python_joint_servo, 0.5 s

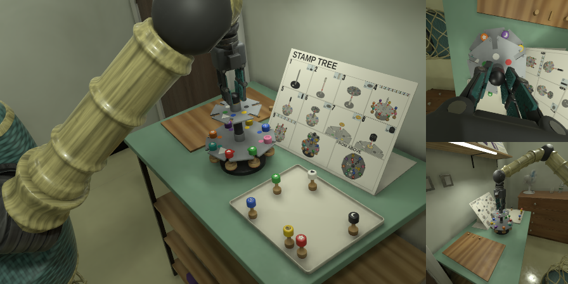R joints 143 34 42 106 -51 -71 -22, 698 -174 236, 0 0 -100, 93 -36 0, 28. Torso joints 498. Base. Camera -14 -983 779, 51 67 -54, 73 -67 -15
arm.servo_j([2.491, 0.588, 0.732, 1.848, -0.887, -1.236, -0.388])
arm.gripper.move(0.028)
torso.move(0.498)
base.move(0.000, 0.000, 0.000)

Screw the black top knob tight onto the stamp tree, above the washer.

arm.servo_j([2.584, 0.474, 0.568, 1.846, -0.745, -1.130, 0.399])
arm.gripper.move(0.000)
